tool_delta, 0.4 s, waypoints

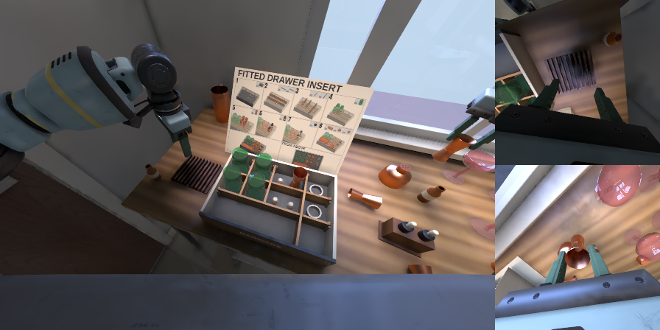R 598 317 335, -1 100 1, 72 1 -69, 40. L -196 347 346, -6 100 -1, -65 -3 76, 67. Base. Head 0 52. Camera 495, 0 79 62, 100 0 0

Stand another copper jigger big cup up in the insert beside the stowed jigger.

R426455473500500513490 L500500500
